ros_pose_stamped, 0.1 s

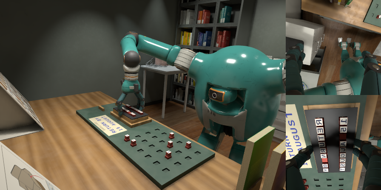R 399 -332 56, 0 -1 -100, -98 21 0, 88, tips 0 -54 145, 12 51 146, -12 51 147. L 329 277 322, 0 -1 -100, -1 -100 1, 126, tips 0 75 145, 12 -74 147, -12 -74 147. Base. Camera 1002 219 376, -75 -60 -29, -63 77 4
right_pose: {position: {x: 0.3991, y: -0.3318, z: 0.0555}, orientation: {x: 0.630, y: -0.776, z: 0.001, w: 0.003}}
right_gripper: {position: 0.0878}
right_thumb: {thumb_x: 0.0000, thumb_y: -0.0538, thumb_z: 0.1455}
right_index: {index_x: 0.0115, index_y: 0.0511, index_z: 0.1465}
right_middle: {middle_x: -0.0115, middle_y: 0.0511, middle_z: 0.1468}
left_pose: {position: {x: 0.3288, y: 0.2770, z: 0.3216}, orientation: {x: 1.000, y: -0.005, z: 0.000, w: 0.004}}
left_gripper: {position: 0.1261}
left_thumb: {thumb_x: 0.0000, thumb_y: 0.0751, thumb_z: 0.1454}
left_index: {index_x: 0.0115, index_y: -0.0740, index_z: 0.1466}
left_middle: {middle_x: -0.0115, middle_y: -0.0741, middle_z: 0.1465}
base: {forward: 0.0000, left: 0.0000, turn_left: 0.000}

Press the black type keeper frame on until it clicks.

right_pose: {position: {x: 0.3991, y: -0.3318, z: 0.0555}, orientation: {x: 0.631, y: -0.776, z: 0.001, w: 0.004}}
right_gripper: {position: 0.0951}
right_thumb: {thumb_x: 0.0000, thumb_y: -0.0583, thumb_z: 0.1454}
right_index: {index_x: 0.0115, index_y: 0.0554, index_z: 0.1467}
right_middle: {middle_x: -0.0115, middle_y: 0.0552, middle_z: 0.1467}
left_pose: {position: {x: 0.3291, y: 0.2772, z: 0.3216}, orientation: {x: 1.000, y: -0.005, z: 0.000, w: 0.004}}
